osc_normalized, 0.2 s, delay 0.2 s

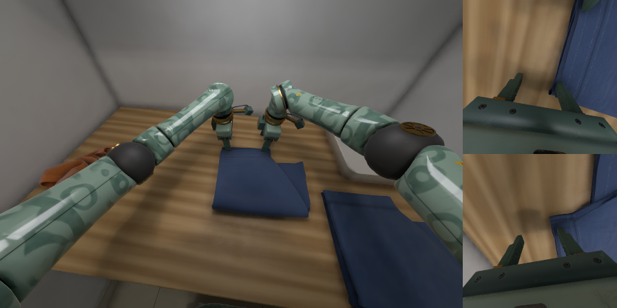R 685 -59 812, 16 12 -98, -98 -5 -17, 68. L 676 77 810, 18 -10 -98, -98 -6 -17, 68. Base. Head 7 47. Camera 195 9 1259, 67 8 -74, 12 -99 0

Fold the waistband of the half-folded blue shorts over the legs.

[0.041, -0.001, 0.017, 0.011, -0.038, 0.001, -0.23, 0.042, -0.002, 0.022, 0.004, -0.046, 0.000, -0.23, 0.000, 0.000, 0.000, 0.000, 0.000]
